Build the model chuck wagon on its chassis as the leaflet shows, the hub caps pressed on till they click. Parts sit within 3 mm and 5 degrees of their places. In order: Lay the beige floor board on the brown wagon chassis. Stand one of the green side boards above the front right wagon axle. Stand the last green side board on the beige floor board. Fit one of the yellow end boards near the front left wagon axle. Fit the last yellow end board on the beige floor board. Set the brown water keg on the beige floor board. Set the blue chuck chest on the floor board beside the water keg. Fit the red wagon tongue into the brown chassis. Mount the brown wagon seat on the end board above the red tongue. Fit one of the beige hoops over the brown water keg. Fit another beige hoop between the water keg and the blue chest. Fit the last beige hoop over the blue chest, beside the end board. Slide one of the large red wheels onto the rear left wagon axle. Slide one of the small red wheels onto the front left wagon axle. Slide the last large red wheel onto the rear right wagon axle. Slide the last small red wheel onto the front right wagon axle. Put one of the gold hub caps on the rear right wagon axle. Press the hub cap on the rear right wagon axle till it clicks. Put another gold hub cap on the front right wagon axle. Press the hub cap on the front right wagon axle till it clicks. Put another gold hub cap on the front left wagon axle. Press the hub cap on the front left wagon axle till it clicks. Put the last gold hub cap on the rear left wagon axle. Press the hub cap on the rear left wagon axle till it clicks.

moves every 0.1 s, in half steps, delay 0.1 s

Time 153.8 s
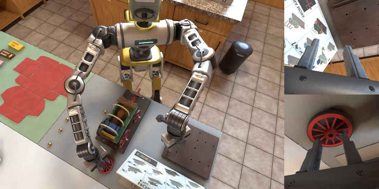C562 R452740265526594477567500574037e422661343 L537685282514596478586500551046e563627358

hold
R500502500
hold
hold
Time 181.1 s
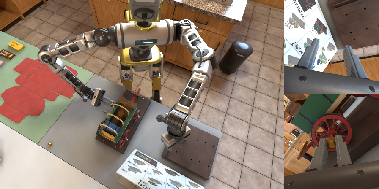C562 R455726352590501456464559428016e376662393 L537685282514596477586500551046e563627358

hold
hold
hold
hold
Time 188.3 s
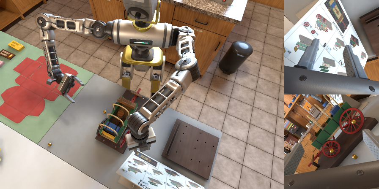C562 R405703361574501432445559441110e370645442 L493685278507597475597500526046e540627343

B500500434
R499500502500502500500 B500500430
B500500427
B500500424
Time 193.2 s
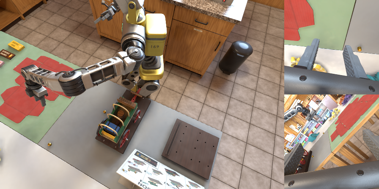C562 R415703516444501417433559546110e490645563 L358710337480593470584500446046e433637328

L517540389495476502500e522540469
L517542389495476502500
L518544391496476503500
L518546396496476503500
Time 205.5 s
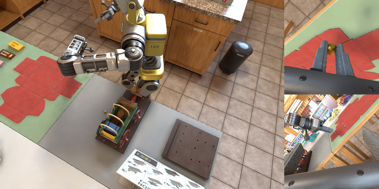C562 R415703516444501417433559546110e490645563 L385722427464593490529501404016e415647365

L511460472500438500500
L513460471500438500500
L513460471500436500500
L513460471500436500500
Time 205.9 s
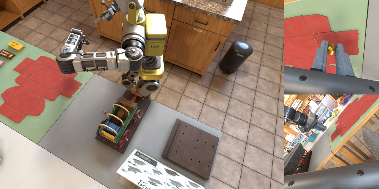C562 R415703516444501417433559546110e490645563 L388713420473593474570500429016e415644366

L514460474500438500500
L514462474500438500500
L515462472500438500500e503478495
L514460474500438500500e507460492
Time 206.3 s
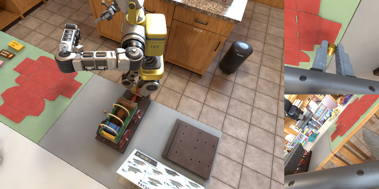C562 R415703516444501417433559546110e490645563 L391705414488593465595500469016e415640364

L516460475500438500500e507458495
L517460477500438500500e510454494
L515462476500438500500e511460488
L515460476500438500500e510478478
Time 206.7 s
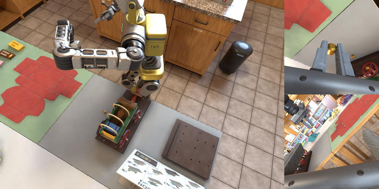C562 R415703516444501417433559546110e490645563 L395696409506593464599501517016e417630362

L515462476500438500500e512474477
L515462476500438500500e517464477
L516460479501438498500e517470473
L516460479501436498500
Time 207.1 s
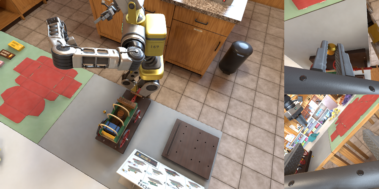C562 R415703516444501417433559546110e490645563 L398687404522593471580500561016e421624356

L514462478498436499500
L513462480498438499500
L512460482500438500500
L513462480500438500500
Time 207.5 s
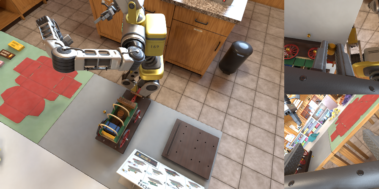C562 R415703516444501417433559546110e490645563 L402678399534593485542500591016e425621348

L511462479500438500500
L510462481500440500500e533480461
L510464482500444500500
L508470486499454497500
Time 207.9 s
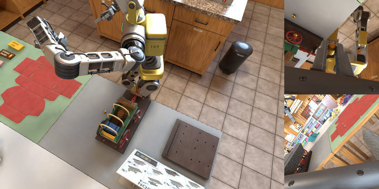C562 R415703516444501417433559546110e490645563 L404670395537593502496499600016e433617339

L504480488499466497500
L501490494500480500500
hold
hold
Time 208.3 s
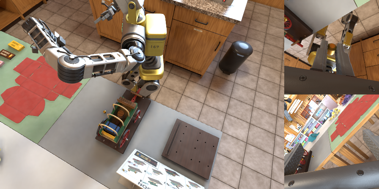C562 R415703516444501417433559546110e490645563 L405666393536593510474499597016e435617335

L500500500
hold
B500500502
B500500508
B500500517
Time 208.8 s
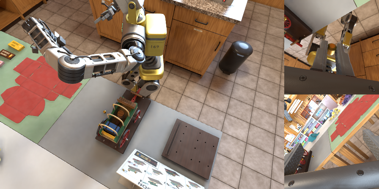C562 R415703516444501417433559545110e489645563 L405666392536593510474500597016e436617335

B500500526
B500500534
R498500499 L501500498 B500500542
B500500550
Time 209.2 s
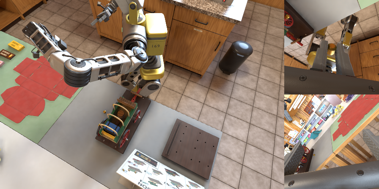C562 R408703508452501412429559539110e475645561 L409666384535593513466500594016e447617329

R499500497 B500500557
B500500562
B500500567
B500500572
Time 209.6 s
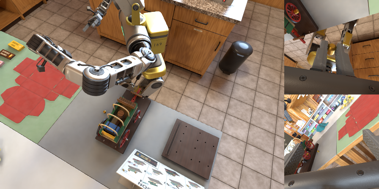C562 R396703490468501405423559526110e452645554 L420666369532593519449499586016e467617320

B500500576
L501500498 B500500578
B500500579
B500500580
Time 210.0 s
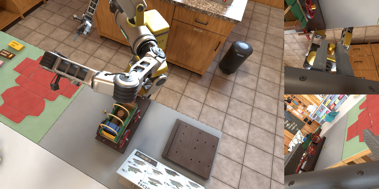C562 R385703463492501400419559507110e424645539 L437666351526593526430499572016e495617316

B500500579
B500500578
R500500500 B500500576
B500500572
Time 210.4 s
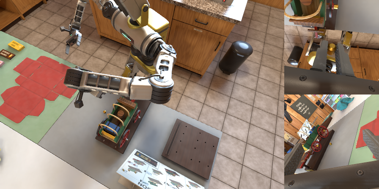C562 R381703435516501401420559487110e401646517 L459666338519593532415499553016e524617318

B500500567
B500500562
B500500557
B500500550
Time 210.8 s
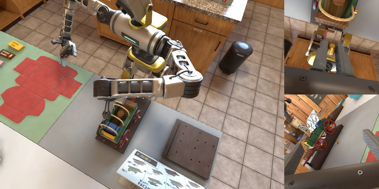C562 R383703411536501407424559471110e386646496 L479666332512593535406499534016e546617325

R499500502 B500500542
L497500501 B500500534
R499500502 B500500527
B500500518
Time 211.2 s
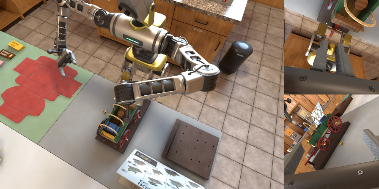C562 R387703396547501412428559462110e380645483 L491666330508593536403499523016e557617331

R499500502 B500500509
hold
hold
hold
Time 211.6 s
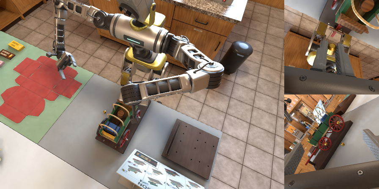C562 R388703394549501413429559461110e379645482 L494666330507593537402499520016e558617332

hold
L505516498500490500500
L511536497500478500500
L516564495500460500500
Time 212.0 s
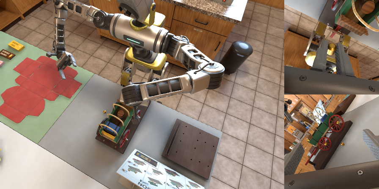C562 R388703394549501413429559461110e379645482 L495670330504593537401500512016e561618331

L523588492500446500500
L527600492500438500500
L528606490500436500500
L525608491498434499500e555538512
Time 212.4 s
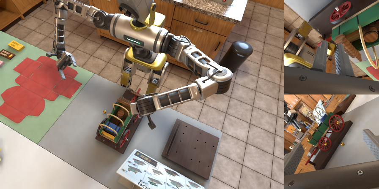C562 R388703394549501413429559461110e379645482 L500691328488593535405500468016e574628332

L524608490498434499500e552546512
L520608493498434499500e546554511
L516606495500436500500e542562511
L504594500500442500500e524550506
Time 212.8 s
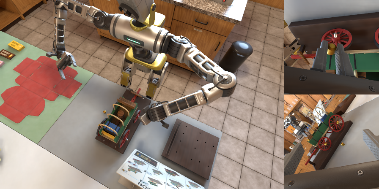C562 R388703394549501413429559461110e379645482 L505715327473593525433500426016e584639335

L493578505498450499500e511542501
L485548508498466499500
L485522508500482500500
L490508506
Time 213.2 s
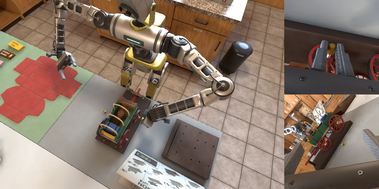C562 R388703394549501413429559461110e379645482 L502727328467593516455500411016e584645334

hold
hold
hold
L498498499
L495498502
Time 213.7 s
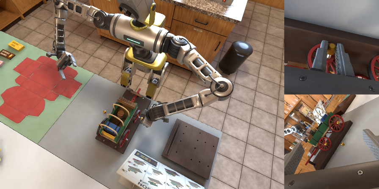C562 R388703394549501413429559461110e379645482 L502727328467593516455500411016e583645334

L492500502
L491500504
L491500504
L493500505499500502500
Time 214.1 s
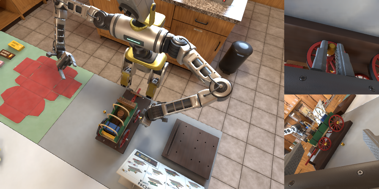C562 R388703394549501413429559461110e379645482 L500727329467593517455500411016e582645333

L491500504
L491500504
L494500503
L497500501
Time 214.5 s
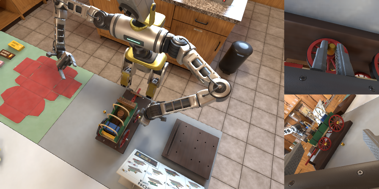C562 R388703394549501413429559461110e379645482 L498727330466593516455499411016e581645332

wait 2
L500500500500500500511
L501500498
L510500494
L519500490
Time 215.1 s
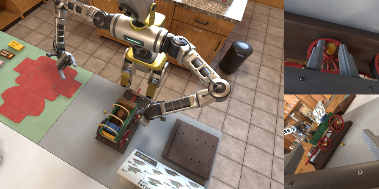C562 R388703394549501413429559461110e379645482 L498727330466593516455499411027e582645333

L522500489
L519500490
L512502495
hold
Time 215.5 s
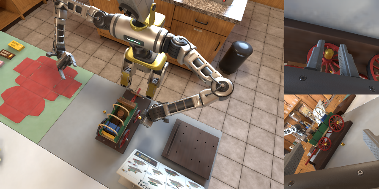C562 R388703394549501413429559461110e379645482 L503727327466593516455499411027e585646335

L500502500
L500502500500500500473
hold
hold
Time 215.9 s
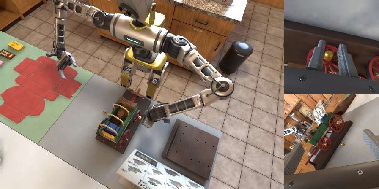C562 R388703394549501413429559461110e379645482 L503728327466593516455499411000e585646335

hold
hold
L496500503
L493500505
L488500505
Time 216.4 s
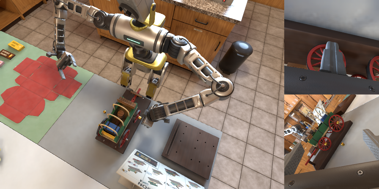C562 R388703394549501413429559461110e379645482 L502728328466593516455499411000e584646334

L488500505
L485498508
L481498510
hold
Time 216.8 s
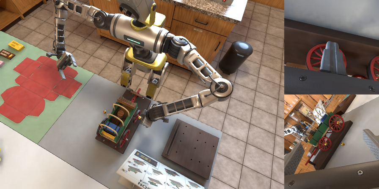C562 R388703394549501413429559461110e379645482 L501728328468593515456499410000e583646333

hold
hold
L492494507
L498490504502504505500
L507478499501514503500
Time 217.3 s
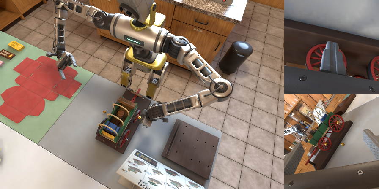C562 R388703394549501413429559461110e379645482 L501728328468593515455499411000e583646334

L515464494501528503500
L515442494501542503500
L506426501502554501540e492472498
L497418505502560501540
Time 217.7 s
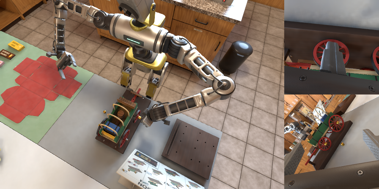C562 R388703394549501413429559461110e379645482 L504718328471593523434499425000e584642335

L489418508502562501540
L484420509502562501512
L478422511500564500500
L470424513501564498500
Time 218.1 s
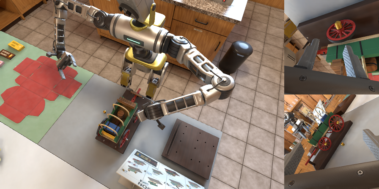C562 R388703394549501413429559461110e379645482 L501700329485593535407499463046e576636331

L465428515501562498500
L459434517502562501500
L452438517502562501500e415464488
L447444519501562498500
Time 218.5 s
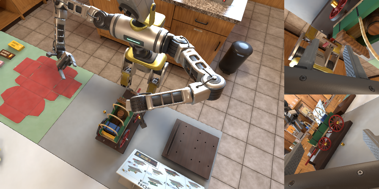C562 R388703394549501413429559461110e379645482 L493684333503592538401499511046e559628327

L441452520500562500500
L436462522500562500500
L434472521501560498500
L429484523501560498500e395482522
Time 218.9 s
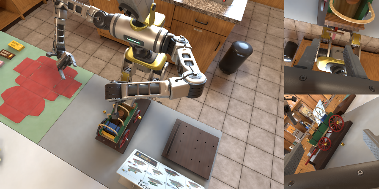C562 R388703394549501413429559461110e379645482 L479674337522592532417500556046e536624328

L426496523502562501500e396468537
L429510523500562500500e400476541
L430524519500562500500e405492544
L434540517500562500500e413506544
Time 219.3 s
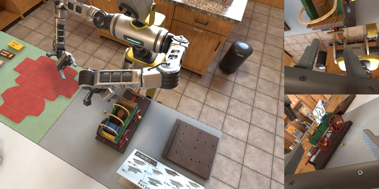C562 R388703394549501413429559461110e379645482 L463674342535592519451500587046e514620336

L440550515500562500500e424520539
L448560513500562500500
L457568508500562500500
L463574505500562500500
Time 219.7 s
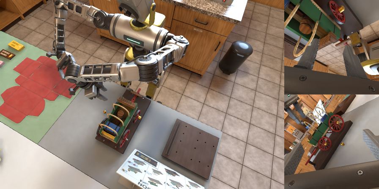C562 R388703394549501413429559461110e379645482 L451686345541591501497500600046e498626343

L468578505500562500500
L474580502500562500500
L478582499500562500500
L482582499500562500500
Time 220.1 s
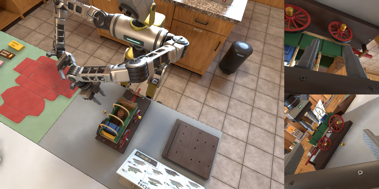C562 R388703394549501413429559461110e379645482 L444703345537591482544500590046e492635346

L485582499499562502500
L488580498499560502500e496540495
L492572498498554499500e500550491
L495554497500540500500e503542490
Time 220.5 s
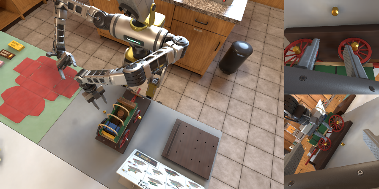C562 R388703394549501413429559461110e379645482 L441721345525591466580500561046e491644346

L496534498500524500500
L498516499500512500500
hold
hold
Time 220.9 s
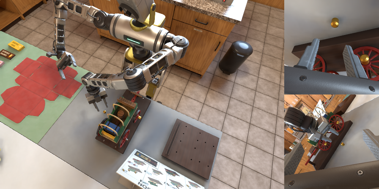C562 R388703394549501413429559461110e379645482 L440728345520591462589500546046e491647345

hold
R500490500e500490500 L500490500e500488500
R500474500e500474500 L500474500e500472500
R500460500e500460500 L500460500e501460498
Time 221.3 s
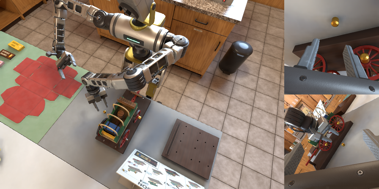C562 R388700394549501413429559461110e379643482 L440725345520591462589500547046e491644345

R500452500e502454501 L501452503e501454498
R500450500e503452504 L502450501e501452498
R502454501e502454501 L500454500e501454498
R500464500e497460496 L500464500e499462502
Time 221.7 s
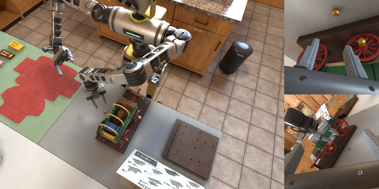C562 R388689394549501413429559461110e380632482 L440714345520591462588500547046e492634345

R500482500e497476494 L500482500e499478502
hold
hold
hold
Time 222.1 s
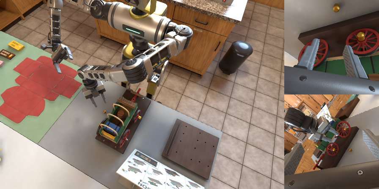C562 R388687394549501413429559461110e379629481 L440712345520591462588500547046e491631345

hold
L500502500
Re498500499 L500520500e501522498
L500542500e500546500
L500568500e503566504
